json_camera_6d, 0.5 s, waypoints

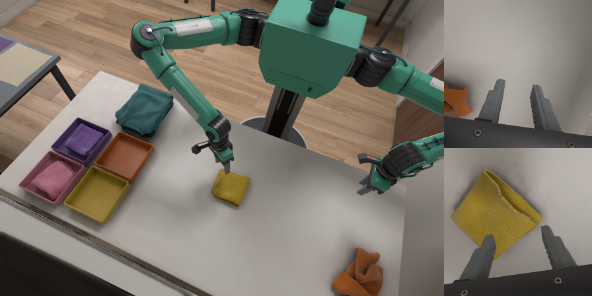R 2 70 1062, 8 65 75, -52 -62 59, 59. L 495 138 934, -16 53 83, 47 -70 54, 34. Base. Camera 1049, 4 -50 -86
{"right": {"position": [0.002, 0.070, 1.062], "rotation": [-0.848, 0.441, -0.295, -0.524, -0.615, 0.589], "gripper": 0.059}, "left": {"position": [0.495, 0.138, 0.934], "rotation": [-0.867, -0.480, 0.134, 0.471, -0.701, 0.536], "gripper": 0.034}, "base": [0.000, 0.000, 0.000]}

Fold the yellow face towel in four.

{"right": {"position": [0.011, 0.091, 1.111], "rotation": [-0.933, 0.287, -0.217, -0.359, -0.716, 0.599], "gripper": 0.059}, "left": {"position": [0.495, 0.138, 0.933], "rotation": [-0.867, -0.480, 0.133, 0.471, -0.701, 0.536], "gripper": 0.034}, "base": [0.000, 0.000, 0.000]}
